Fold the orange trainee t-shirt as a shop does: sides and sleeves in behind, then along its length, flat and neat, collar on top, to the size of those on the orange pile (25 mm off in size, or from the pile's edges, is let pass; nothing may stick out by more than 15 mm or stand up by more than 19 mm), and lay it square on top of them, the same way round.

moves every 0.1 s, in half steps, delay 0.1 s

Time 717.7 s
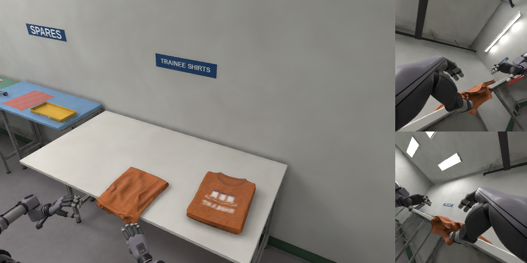C532 R422769461444531577482405525064t515508625i524586626m505586625r486587622l464587609e424745355 L354769496595532500468595500063t515492625i524414626m505414625r486413622l464414609e279741433

L504496509 B539498500
B545497500
B543497500
B531498500
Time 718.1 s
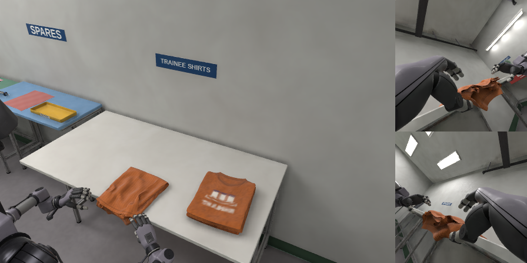C532 R432768479445531577482405525064t515508625i524586626m505586625r486587622l464587609e432745371 L363768514595531500469595501063t515492625i524414626m505414625r486413622l464414609e287740449

R496504491 L496504491 B514499500
hold
hold
hold
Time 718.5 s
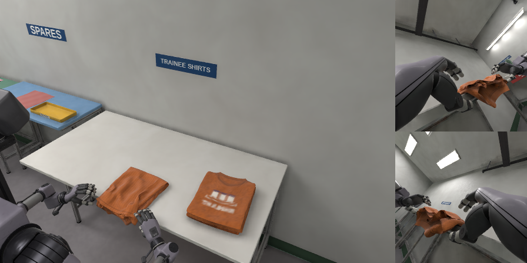C532 R432769480444531577482405525064t515508625i524586626m505586625r486587622l464587609e434745374 L364769515595532500468595500063t515492625i524414626m505414625r486413622l464414609e289741452

hold
hold
hold
hold
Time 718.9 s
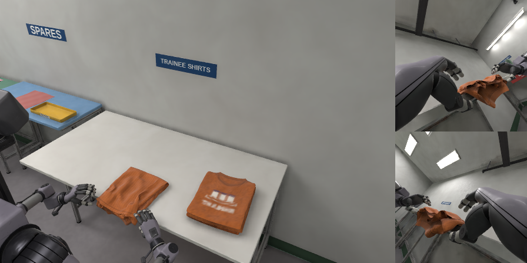C532 R433769480445531577482405525064t515508625i524586626m505586625r486587622l464587609e434745374 L364769516595532500468595500063t515492625i524414626m505414625r486413622l464414609e289741452

hold
hold
R501500502t500498500i500502500m500502500r500502500l500502500 L503500501t500502500i500498500m500498500r500498500l500498500
R501500506 L506500504
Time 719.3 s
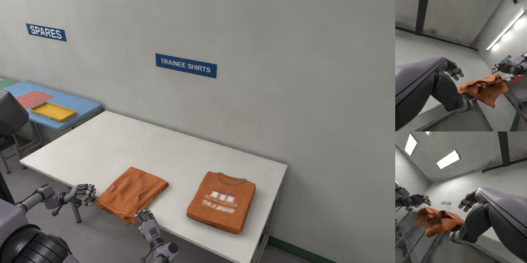C532 R433769481445531577482405525064t515507625i524586626m505587625r486587622l463587609e434745374 L364769516595532500468595500064t515493625i524414626m505414625r486413622l464413609e289741452

R502500510 L509500505i500498500
R503500512 L510500507
R502502510 L508502508
R502502510499500498500 L510502507
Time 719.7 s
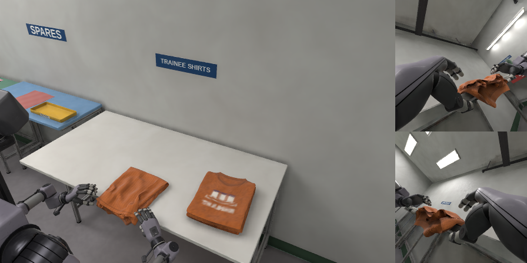C532 R433769483444531577482405525067t515506625i524588626m505588625r486588622l463589609e434745377 L366769517595531500469595500067t515494625i524412626m505412625r486412622l463412609e291740454

R500502511t500497500i500502500m500502500r500502500l500502499 L510502507t500503500i500498500m500498500r500498500l500498499
R500500511 L511500506
R500500511t500498500 L511500504t500502500m500498500
R500502511 L511500504
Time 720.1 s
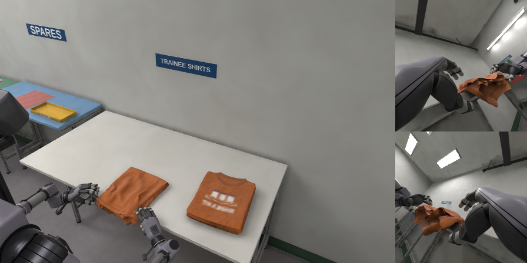C532 R433769485445531577481405525071t515504625i524590626m505590625r485590622l463590608e434744379 L369769518595532500468595500071t515497625i524410626m505410625r485410622l464413610e294739455

R500502511 L511500504
R499500512 L511500504
R496500511 L510500502
R492500508 L510498498
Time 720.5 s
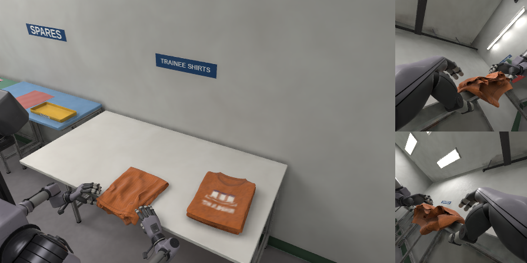C532 R433769488445531577481405525071t515504625i524590626m505590625r485590622l463590608e434744382 L371769519595531500469595500071t515496625i524410626m505410625r485410622l464413610e296738457

R492500506 L511500495
R493500503 L511500495
R494500505 L512500497
R492498506 L512498497
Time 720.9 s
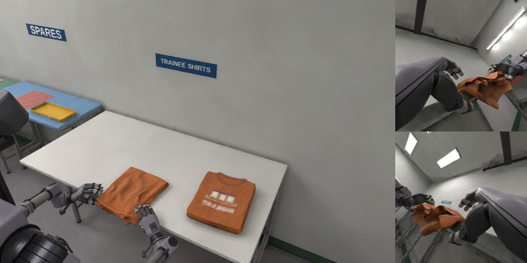C532 R431769489445532577481405525071t515504625i524590626m505590625r485590622l463590608e433744383 L373769518595532500468595500071t515496625i524410626m505410625r485410622l464413610e297739456

R490498507 L509498496
R489500505 L507498497
R489500505 L509498496
R489498505 L509498496
